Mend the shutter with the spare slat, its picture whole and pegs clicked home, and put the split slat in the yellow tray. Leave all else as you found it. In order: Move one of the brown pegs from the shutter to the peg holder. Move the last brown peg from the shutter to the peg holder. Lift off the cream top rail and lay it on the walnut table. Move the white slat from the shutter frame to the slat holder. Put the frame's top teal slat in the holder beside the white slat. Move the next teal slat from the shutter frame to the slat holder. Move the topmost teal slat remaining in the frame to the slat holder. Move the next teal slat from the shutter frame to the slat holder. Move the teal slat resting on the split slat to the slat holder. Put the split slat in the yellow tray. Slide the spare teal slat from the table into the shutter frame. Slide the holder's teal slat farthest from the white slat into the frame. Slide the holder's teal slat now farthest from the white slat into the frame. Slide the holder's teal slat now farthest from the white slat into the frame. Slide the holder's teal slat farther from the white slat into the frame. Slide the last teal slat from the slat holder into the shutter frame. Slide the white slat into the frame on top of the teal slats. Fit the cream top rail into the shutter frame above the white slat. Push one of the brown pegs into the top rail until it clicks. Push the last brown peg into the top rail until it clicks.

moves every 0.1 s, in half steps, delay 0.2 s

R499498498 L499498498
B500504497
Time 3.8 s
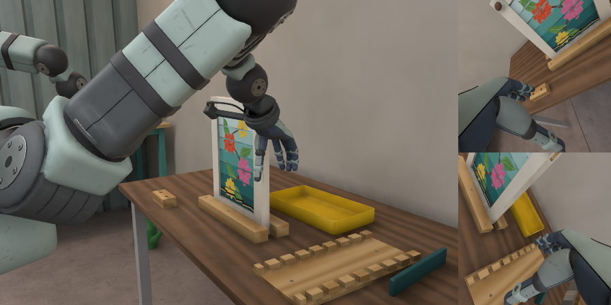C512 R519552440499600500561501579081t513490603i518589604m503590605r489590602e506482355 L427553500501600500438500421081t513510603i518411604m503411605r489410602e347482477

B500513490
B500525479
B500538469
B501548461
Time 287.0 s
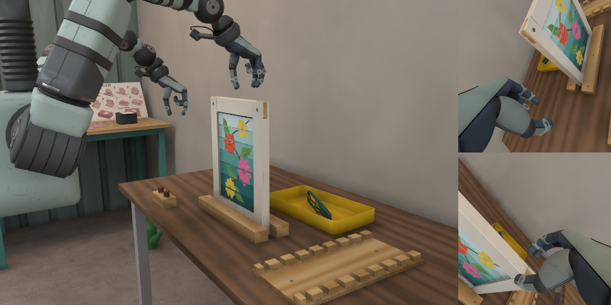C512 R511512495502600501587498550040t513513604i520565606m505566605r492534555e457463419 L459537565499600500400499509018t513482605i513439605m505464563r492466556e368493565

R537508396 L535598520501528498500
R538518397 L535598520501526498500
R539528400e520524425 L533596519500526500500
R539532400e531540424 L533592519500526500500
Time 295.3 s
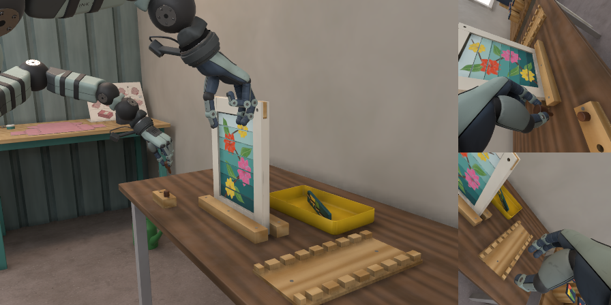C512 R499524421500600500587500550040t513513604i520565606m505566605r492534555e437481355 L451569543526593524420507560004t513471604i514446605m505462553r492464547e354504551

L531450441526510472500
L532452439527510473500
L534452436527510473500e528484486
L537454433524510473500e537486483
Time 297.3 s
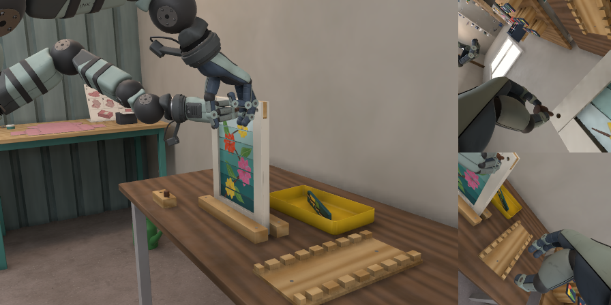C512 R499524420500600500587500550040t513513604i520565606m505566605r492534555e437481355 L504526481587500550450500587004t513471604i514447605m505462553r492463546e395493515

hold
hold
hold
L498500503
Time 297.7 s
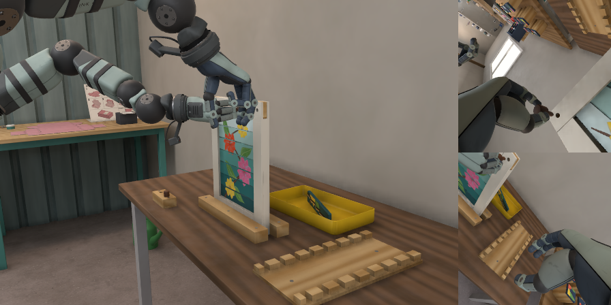C512 R499524420500600500587500550040t513513604i520565606m505566605r492534555e437481355 L504526481587500550450500587004t514471604i514447605m505462553r492463547e396493515

hold
L496498502
hold
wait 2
L502498504
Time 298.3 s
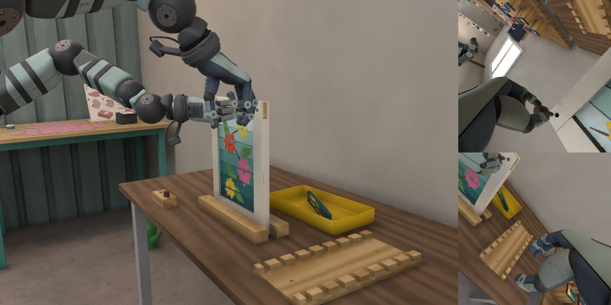C512 R499524420500600500587500550040t513513604i520565606m505566605r492534555e437481355 L504526481587500550450500587004t514471604i514447605m505462553r492463547e396493515

L508498506
L511500505
L511500505
L506498505
L502498504
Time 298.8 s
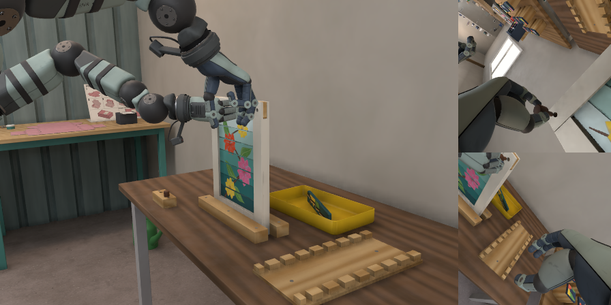C512 R499524420500600500587500550040t513513604i520565606m505566605r492534555e437481355 L506526482587500550450500587004t514471604i514447605m505462553r492463547e396494515

L500498503
L503498502
L505498504
L504498505e505512504
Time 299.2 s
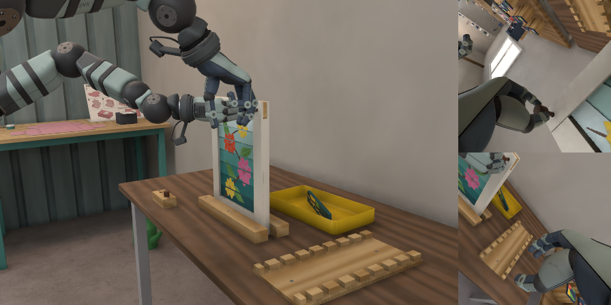C512 R499524420500600500587500550040t513513604i520565606m505566605r492534555e437481355 L508527483587500550450500587004t514471604i514447605m505462553r492463547e397494514

L505498506
L505498506
L502498504
hold
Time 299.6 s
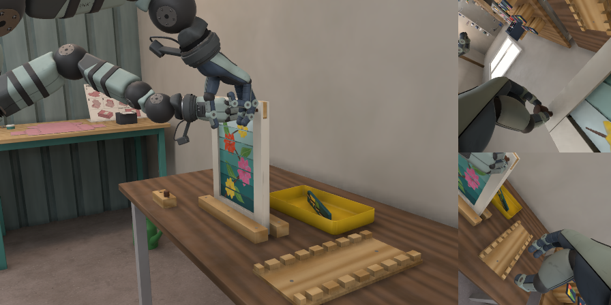C512 R499524420500600500587500550040t513513604i520565606m505566605r492534555e437481355 L510526484587500550450500587004t514471604i514447605m505462553r492463547e398496515

hold
L500500507500508500500t502484495i502517494
L499498509501512498500t503475489i504526488m500500501r500501501
L497498508501510498500t504470485i506529484
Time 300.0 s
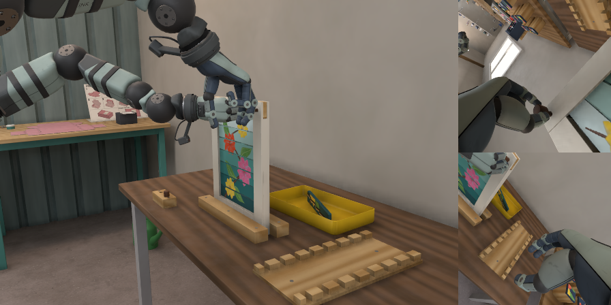C512 R499524420500600500587500550040t513513604i520565606m505566605r492534555e437481355 L510526484587500549451500587004t514471604i514447605m505462553r492463547e398496514

Li506529485
L502498504
L504496505i506529485m500500499r500499499
L504496508
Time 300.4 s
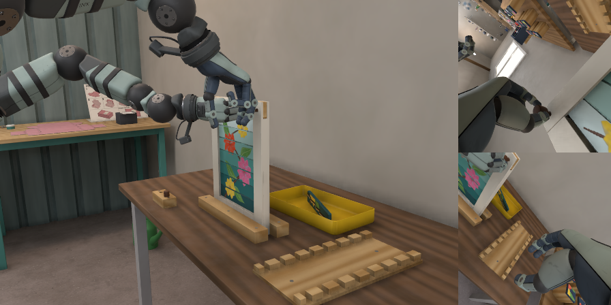C512 R499524420500600500587500550040t513513604i520565606m505566605r492534555e437481355 L510527484590499544456500590003t514471604i513448604m505462553r492464547e397496516

L504498508
L502498507
L501498506
L501498506
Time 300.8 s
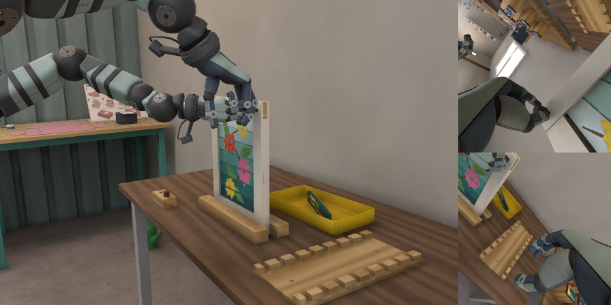C512 R499524420500600500587500550040t513513604i520565606m505566605r492534555e437481355 L511527485590499544456500590003t514470604i513448605m505462552r492463546e397497516

hold
hold
hold
Lt501484494i503516494
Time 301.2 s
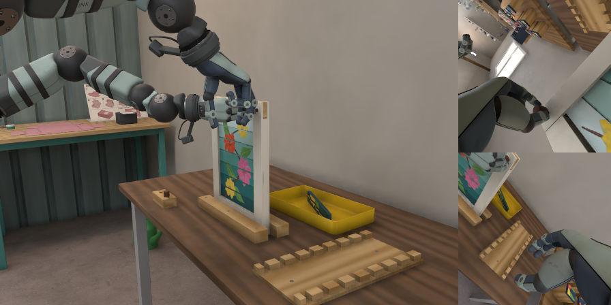C512 R499524420500600500587500550040t513513604i520565606m505566605r492534555e437481355 L511527485590499543457500590003t514470604i513448605m506462552r492463546e398497516

L498496503t501500500i500501500
Lt500501500i500499500
L496496502
L484498495t500501500i500500499
L468498486i500500499
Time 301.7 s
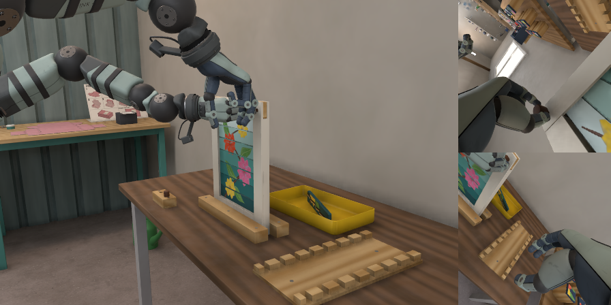C512 R499524420500600500587500550040t513513604i520565606m505566605r492534555e437481355 L511527485590499544456500590006t514472604i513445605m505462552r492463546e398497516

L461498482t500505500i500496500
L464498481t499509500i500492501m500501505r500501504
L479498487i500494501m500502506r500503505
L492500497m500501506r500501505
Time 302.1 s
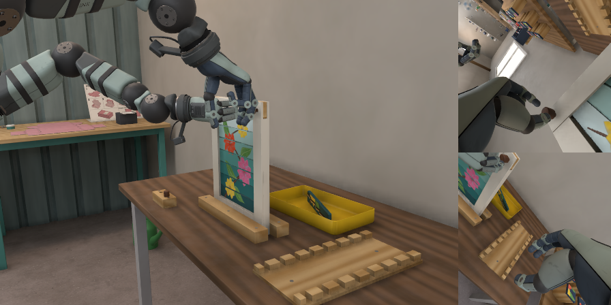C512 R499524420500600500587500550040t513513604i520565606m505566605r492534555e437481355 L505527482590499544456500590009t514475604i513443605m505463552r492463546e395494517

Li500501500m500500505r500501505
Lm500499504r500501504
Li500501500r500501503
Lt512496500i500491500m499500507r500501502
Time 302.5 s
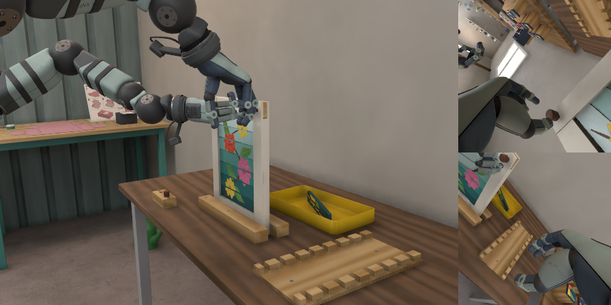C512 R499524420500600500587500550040t513513604i520565606m505566605r492534555e437481355 L504527481590499544456500590017t513481604i513439605m505464560r492466553e395493517

Lt533479494i500469496m498491528r500502513
L497498500t543461481i503455488m497454543r497480540
Lt532448467i506455481m498417524r494437541
Lt503447461i508468479m500417496r494412512
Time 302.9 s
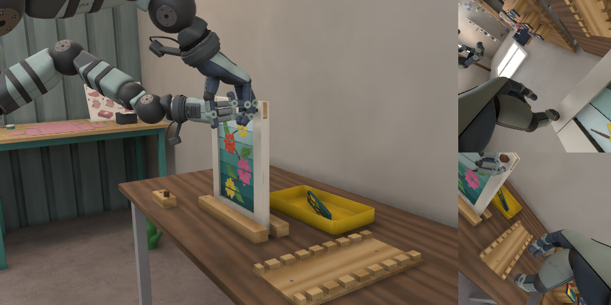C512 R499524420500600500587500550040t513513604i520565606m505566605r492534555e437481355 L504527481590499544456500590018t535472603i513421605m505462579r492469562e395493517

Lt491465473i507483486r496429489
Lt492485488i504495496m501488492r500472488
Lt497498499i499509508m500505504r500496497
Lt498512508i493534522m499537517r501518510
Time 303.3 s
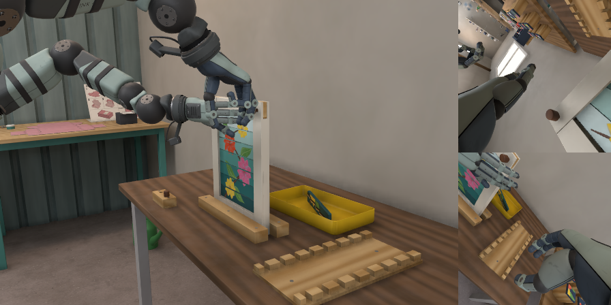C512 R499524420500600500587500550040t513513604i520565606m505566605r492534555e437481355 L504527481590499544456500590026t552417564i521381583m503375589r485384587e395493517

Lt489524511i493560523m500573501r503558509
Lt479534507i496568511m502577470r505578481
Lt471537496i499546502m502550460r505562460
Lt480526495i500521497m502517469r503528463
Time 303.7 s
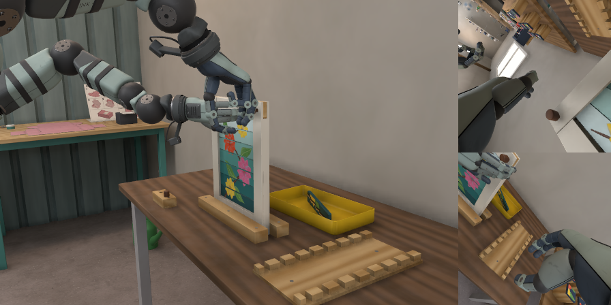C512 R499524420500600500587500550040t513513604i520565606m505566605r492534555e437481355 L504527481590499544456500590000t544430574i514422607m503431603r487421600e395493517

Lt488515496i500504499r501505482
Lt494506499i500501500m500501495r500501494
L499498502t497501497r500500495
L508496503500494500500t498501498i500502499e510510497
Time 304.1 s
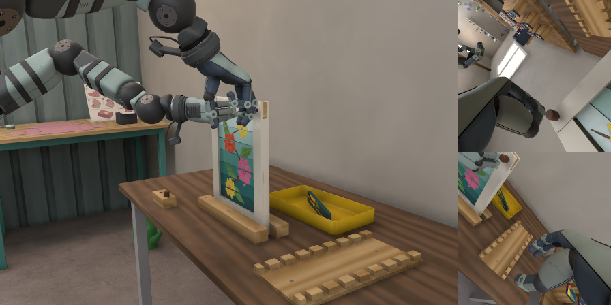C512 R499524420500600500587500550040t513513604i520565606m505566605r492534555e437481355 L504527481590499544456500590000t521462570i514457605m505463564r492466560e395493517

L516494505497488500500
L520496507497490500500t499501499
L519496509i500501500
L518498516i500502500
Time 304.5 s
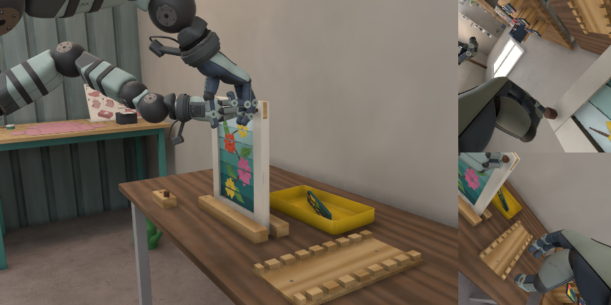C512 R499524420500600500587500550040t513513604i520565606m505566605r492534555e437481355 L507526482588500548452501588000t518463568i514460604m505463562r492466555e396494516

L519498521i500500501
L521496525
L522496531
L516502526
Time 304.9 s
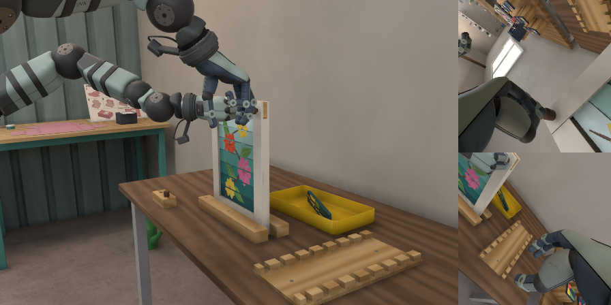C512 R499524420500600501587500550040t513513604i520565606m505566605r492534555e437481355 L510526483588500548452501588000t518463568i515463604m505463562r492466555e398496514

L513504529i499497501
L514500528i499497501
L516496526i499496501
L514500528
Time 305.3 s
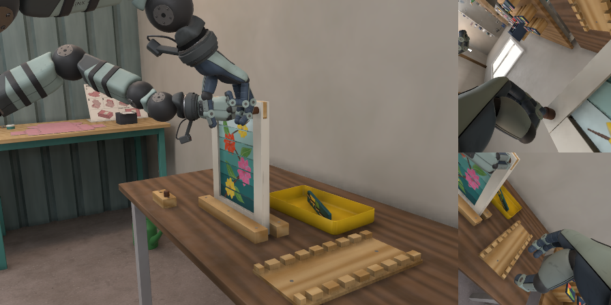C512 R498524420500600501587500550040t513513604i520565606m505566605r492534555e437481355 L511526484588501547453501588000t518464568i515463603m505463562r492466555e398496514

L512504528i499495502
L505502521
L496500509i499495502
L484500498i499493502e493494502
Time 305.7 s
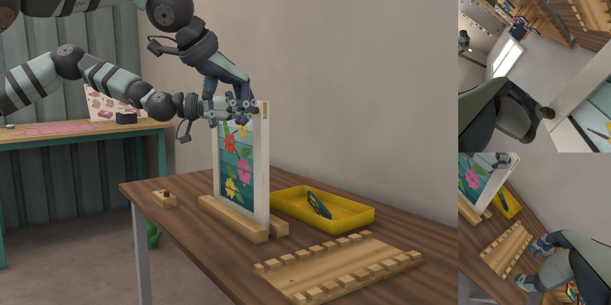C512 R499524420500600501587500550040t513513604i520565606m505566605r492534555e437481356 L510526484588501548452501588000t518464568i515462604m505463562r492466555e398496514

L471498486e491492506
L462496477i500499500e489488505
L462492477i500502499e490486503
L477496488i500503499e496494502
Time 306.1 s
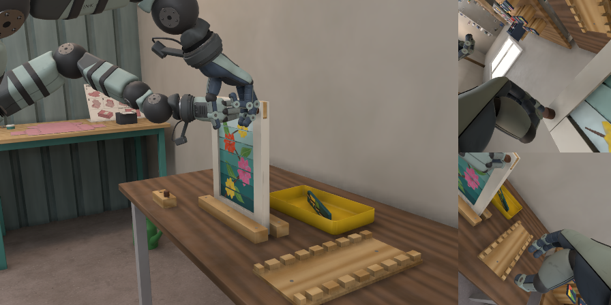C512 R500524421499600500587500550040t513513604i520565606m505566605r492534555e437481356 L507526483587501549451501587000t518463568i514457606m505463562r492466555e397495515

hold
hold
hold
L496498499
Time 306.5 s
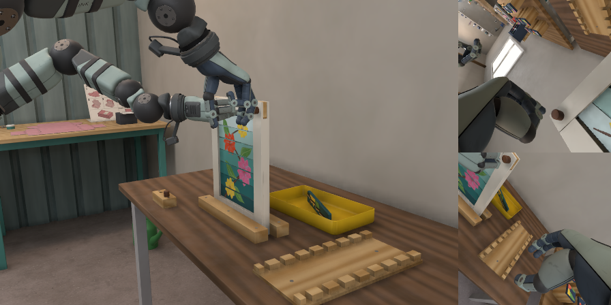C512 R499524420500600501587500550040t513513604i520565606m505566605r492534555e437481355 L503526480587500549451501587000t518463568i515461604m505463562r492466555e395493516

Lt500499506i499491502
Lt498506523i498475504
Lt496525535i497460502
Lt495545529i499457498
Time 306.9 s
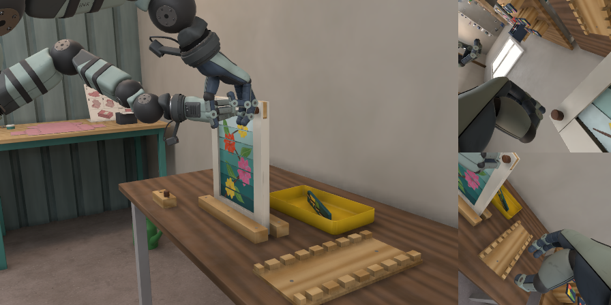C512 R499524420500600500587500550040t513513604i520565606m505566605r492534555e437481355 L503526480587500549451501587000t518463571i514458605m505463562r492466555e395493516

Li500469496
Lt498527501
hold
Lt500505499
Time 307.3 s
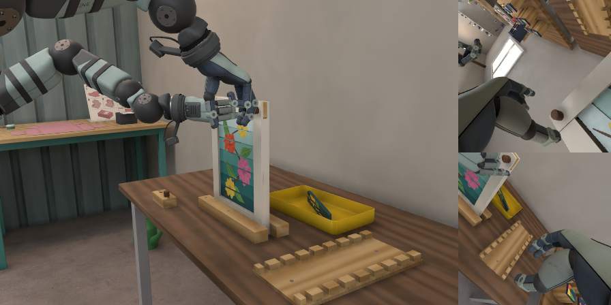C512 R499524420500600500587500550040t513513604i520565606m505566605r492534555e437481355 L503526480587500549451501587052t513503605i513415605m505463562r492466555e395493516

hold
L494498501t500494501i500501500
L478500496499498502500t500489501i500505501
L456506495496498505500t500486501i500508501
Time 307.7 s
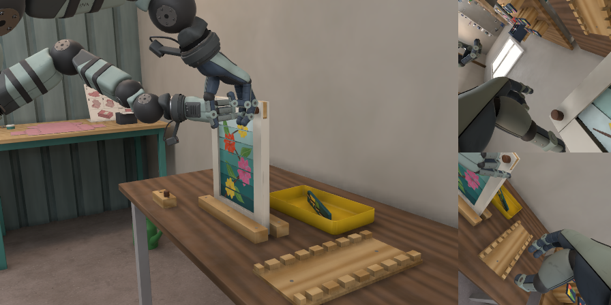C512 R499524420500600500587500550040t513513604i520565606m505566605r492534555e437481355 L503526480587500549451501587061t513511603i513411604m505463562r492466555e395493516

L441516519489496512500t500487500i500510501
L436526550481492519500t500488500i500510500e458498554
L438532568476490522500t500488500i500510500e451506563
L441536574474492526500t500493500i500511500
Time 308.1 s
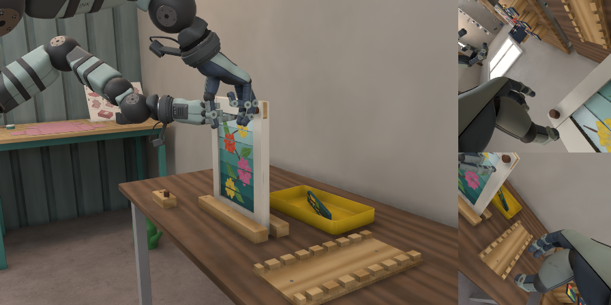C512 R499524420500600501587500550040t513513604i520565606m505566605r492534555e437481355 L494529482586509551449502586040t513495604i513421605m505463562r492466555e391490519

L443538575474490526500t500495500i500511500
L443536575474490526500
L443536575474490526500i500505500
L443536575476490527500t500497500i500504500e441516546
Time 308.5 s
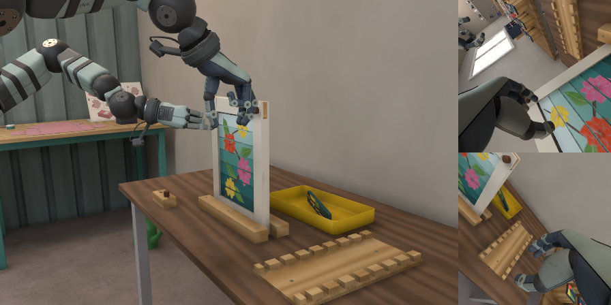C512 R499524420500600500587500550040t513513604i520565606m505566605r492534555e437481355 L482538498578533553442508581025t513486604i513434605m505463562r492466555e380491532

L447538573476490527500t500501500i500501500
L449538569474490526500t500492499i500508499r500500499
L453536565474490526500t500499500i500501500r500499500
L457534558474492526500t500495499i500504499r500499500
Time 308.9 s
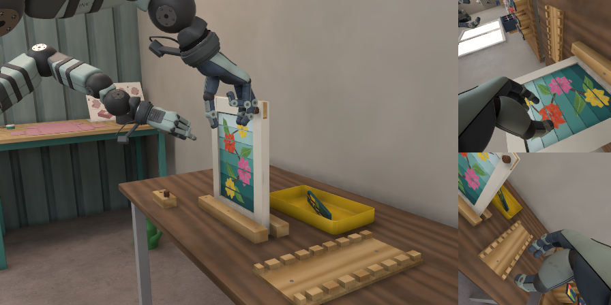C512 R499524420500600500587500550040t513513604i520565606m505566605r492534555e437482355 L470547514566557549435511575021t513484604i513438605m505463562r492466555e367494541

L463534554476492527500t500501500i500498500r500500501
L468534551477490525500
L470536548477490525500
L474534543474490526500
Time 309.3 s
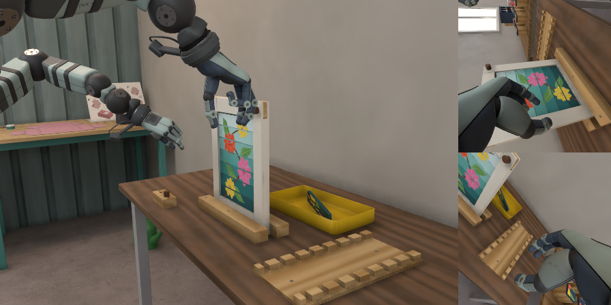C512 R499524420500600500587500550040t513513604i520565606m505566605r492534555e437481355 L461555526550577540428511569016t513481604i513441605m505463562r492466555e358497546

L476534539474490526500
L478534536474490526500
L480534535477490525500
L481534536477490525500
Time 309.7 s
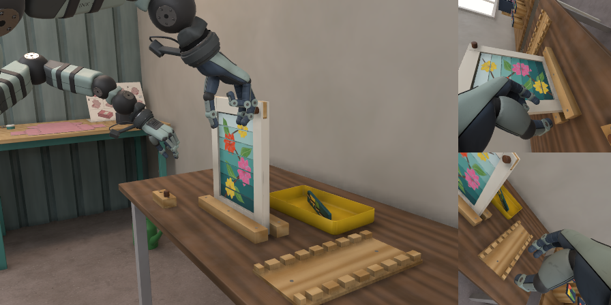C512 R499524421500600500587500550040t513513604i520565606m505566605r492534555e437481355 L455563535532591527421509561018t513482604i513440605m505463562r492466556e356499548

L481534536475492524500e518524506
L480536535475492524500
L481546533478492523500
L484554528480492520500
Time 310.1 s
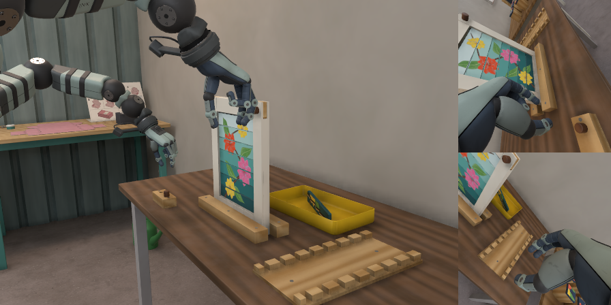C512 R499524420500600500587500550040t513513604i520565606m505566605r492534555e437481355 L451571542513599511416505555018t513482604i513440605m505463562r492466556e358503549

L489556515488494513500
L494548505
L498528499
L498508499
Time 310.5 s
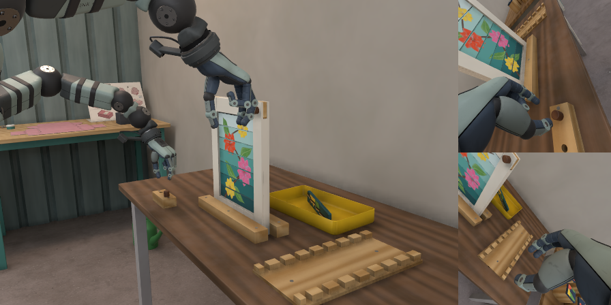C512 R499524421500600500587500550040t513513604i520565606m505566605r492534555e437481355 L448583547500600499414500550018t513482604i513440605m505463562r492466556e363508550

hold
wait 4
L500498497
hold
L500498497
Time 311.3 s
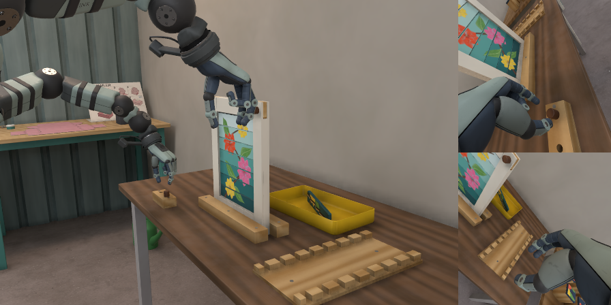C512 R499524421500600500587500550040t513513604i520565606m505566605r492534555e437481355 L448585547500600500414500550018t513482604i513440605m505463562r492466556e364510550

hold
hold
L501518498
L503536500501502498500
L503544500
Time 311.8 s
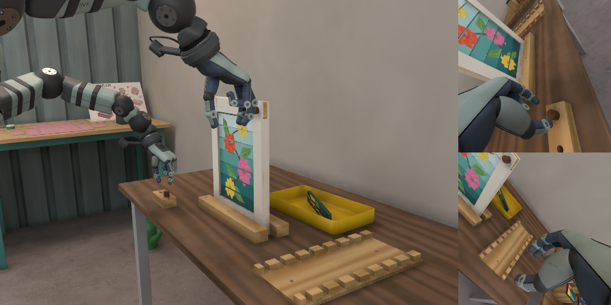C512 R499524421500600500587500550040t513513604i520565606m505566605r492534555e437481355 L448585547500600500414500550018t513482604i513440605m505463562r492466556e364510550

L500538500
L498522499
L498506499500500500500
hold
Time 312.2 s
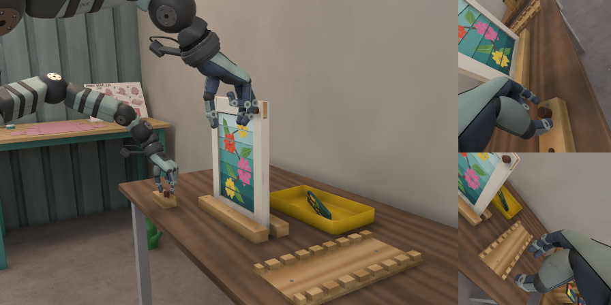C512 R499524421500600500587500550040t513513604i520565606m505566605r492534555e437481355 L449593547500600500414500551018t513482604i513440605m505463562r492466556e367514550

hold
Lt500499500
Lt500496500i499503500
hold
Lt500496500i500503500
Lt500497500i500504500
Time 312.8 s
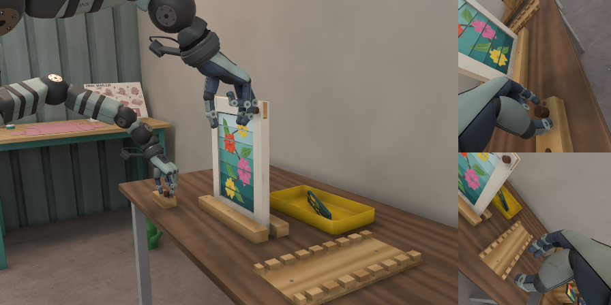C512 R499524421500600500587500550040t513513604i520565606m505566605r492534555e437481355 L449594547500600500414500551017t513481604i513440605m505463562r492466556e367515550

Lt500497500
Lt500497500i500503500
Li500504500
Lt500497500
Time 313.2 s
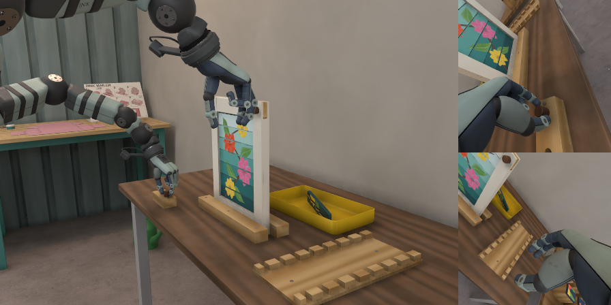C512 R499524421500600500587500550040t513513604i520565606m505566605r492534555e437481355 L449594546500600500414500551010t513476604i513444605m505463562r492466556e367515550

Lt500497500i500504500
Lt500501500i500501500
Lt500496499i501505499r500500499
Lt500491497i501509497m500500497r500500497
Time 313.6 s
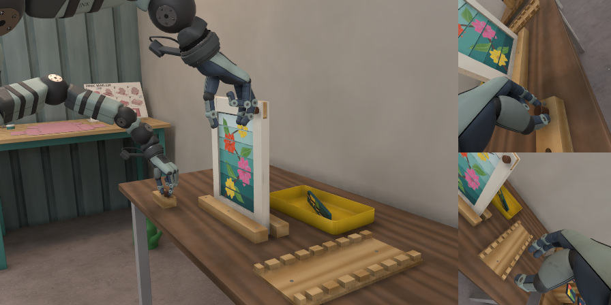C512 R499524421500600500587500550040t513513604i520565606m505566605r492534555e437481355 L449594546500600500414500551007t513474604i513446605m505463562r492466556e367515550

Lt501488496i502511496
hold
Lt502488496i502511496m500500497r500500498
Lr500500498
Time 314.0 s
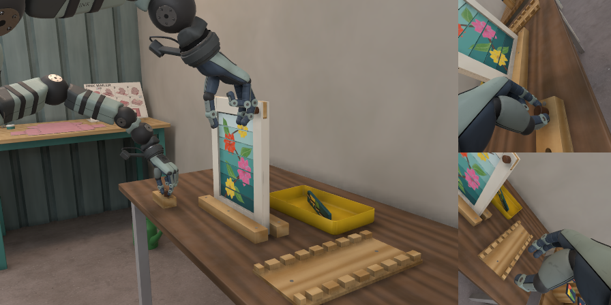C512 R499524421500600500587500550040t513513604i520565606m505566605r492534555e437481355 L449594547500600500414500551005t513473604i513448605m505463560r492466553e367515550

Li501512496m500500497r500500498
Lr500500498
L497494500t501488496m500500498r500500498
L497476500m500500498r500500498
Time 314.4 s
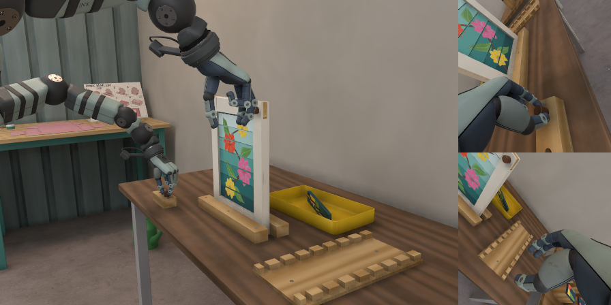C512 R499524421500600500587500550040t513513604i520565606m505566605r492534555e437481355 L449594547500600500414500551005t513473604i513448605m505463557r492466551e367515550

L498454499
L501438496506502495500m500500498r500499498e484472498
L500432493511504488500e474472501
L500436490519506481500
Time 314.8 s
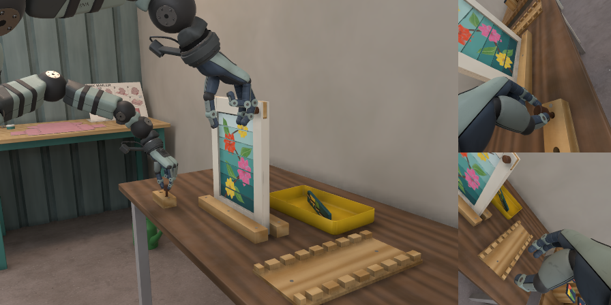C512 R499524421500600500587500550040t513513604i520565606m505566605r492534555e437481355 L449588547501600500414500551005t513473604i513448605m505463554r492466549e366512550

L501442488524510478500
L501448486526510474500i502513496m500499499r500499499
L503450485526510472500
L503450485526510472500
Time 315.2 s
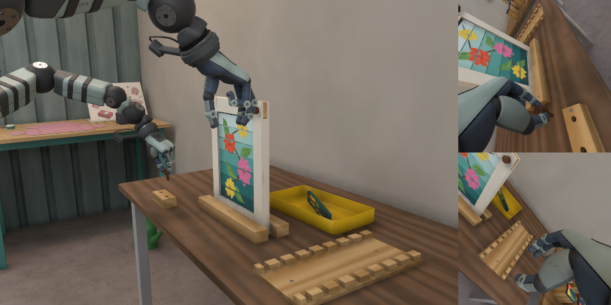C512 R499524420500600500587500550040t513513604i520565606m505566605r492534555e437481355 L450575545515598515417504556005t513473604i513448605m505463553r492465548e359506550

L502450487526510474500
L501450486526510474500
L503452485524510473500
L506452485524510473500e476504505
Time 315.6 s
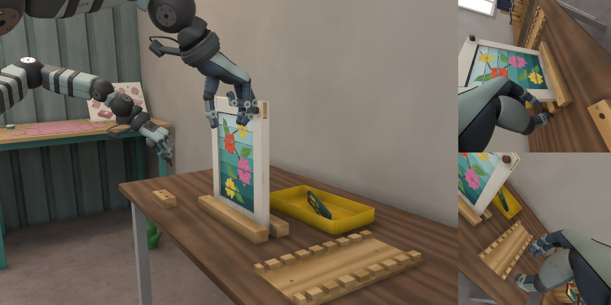C512 R499524421500600500587500550040t513513604i520565606m505566605r492534555e437481355 L452564543536588531423509563005t513473604i513448605m505462552r492464547e351502551

L506454485527510473500
L509456484527510473500
L511456481524510473500
L515456479524510473500
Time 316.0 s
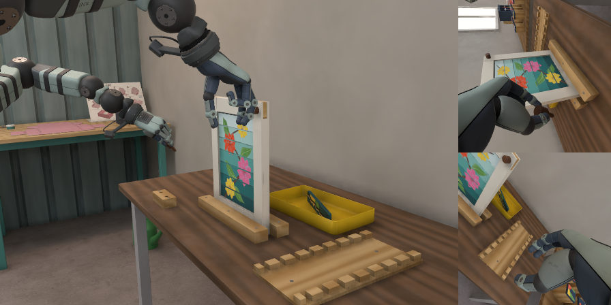C512 R499524421500600500587500550040t513513604i520565606m505566605r492534555e437481355 L454554540555571543430511571005t513473604i513448605m505462552r492464547e345502551

L518456479527510473500
L519458477527510473500
L519460477524510473500
L519460477524510473500
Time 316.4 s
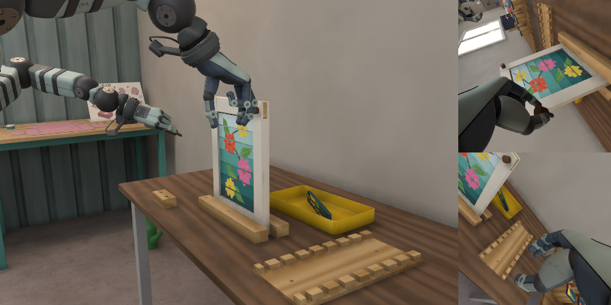C512 R499524421500600500587500550040t513513604i520565606m505566605r492534555e437481355 L458544536570550551437509577005t513473604i513448605m505462552r492464547e344502551

L521460478526510474500
L524460478527510473500
L525460479526512472500
L532464486523510475500
